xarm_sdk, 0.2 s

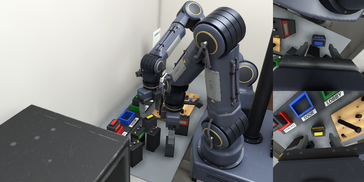R 378 53 97, 0 0 -100, -42 -91 0, 74. L 246 151 96, 0 0 -100, -31 95 0, 74. Base. Camera 17 915 763, 38 -77 -52, -89 -45 1
right.set_servo_cartesian([377.6, 52.7, 96.8, 179.9, 0.1, -24.7])
right.set_gripper_position(571)
left.set_servo_cartesian([245.6, 151.0, 95.5, -179.9, -0.1, -162.2])
left.set_gripper_position(571)
base.move(0.0, 0.0, 0.0)

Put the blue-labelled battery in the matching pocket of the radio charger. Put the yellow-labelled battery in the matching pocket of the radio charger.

right.set_servo_cartesian([377.1, 51.8, 93.2, 179.9, 0.3, -24.7])
left.set_servo_cartesian([245.8, 150.8, 92.0, -179.9, -0.1, -162.2])
base.move(-0.1, 0.0, 0.0)
